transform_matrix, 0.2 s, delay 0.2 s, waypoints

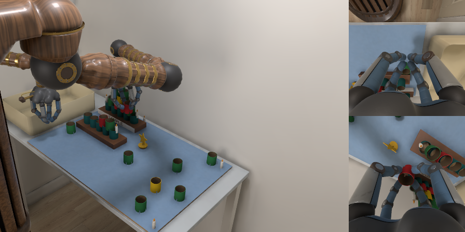R 656 87 208, 6 -13 -99, 31 94 -11, 41, tips 0 -31 178, 31 0 178, 0 30 178, -31 0 178. L 367 340 137, 0 0 -100, -70 71 0, 13, tips 0 16 179, 16 0 178, 0 -16 179, -16 0 179. Base. Camera -380 -985 1021, 69 52 -50, 63 -77 7
right matrix: -0.948 0.311 0.064 0.656 0.301 0.945 -0.131 0.087 -0.101 -0.106 -0.989 0.208; gripper: 0.041; thumb: 0.000 -0.031 0.178; index: 0.031 0.000 0.178; middle: 0.000 0.030 0.178; ring: -0.031 0.000 0.178
left matrix: -0.712 -0.703 0.000 0.367 -0.703 0.712 -0.001 0.340 0.001 -0.001 -1.000 0.137; gripper: 0.013; thumb: 0.000 0.016 0.179; index: 0.016 0.000 0.178; middle: 0.000 -0.016 0.179; ring: -0.016 0.000 0.179
base: 0.000 0.000 0.000

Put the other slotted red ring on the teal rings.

right matrix: -0.780 0.626 0.014 0.589 0.616 0.771 -0.162 0.200 -0.112 -0.117 -0.987 0.208; gripper: 0.027; thumb: 0.000 -0.028 0.176; index: 0.026 0.000 0.175; middle: 0.000 0.024 0.176; ring: -0.026 0.000 0.176
left matrix: -0.708 -0.706 -0.003 0.367 -0.706 0.708 -0.001 0.339 0.003 0.001 -1.000 0.137; thumb: 0.000 0.016 0.178; ring: -0.017 0.000 0.179
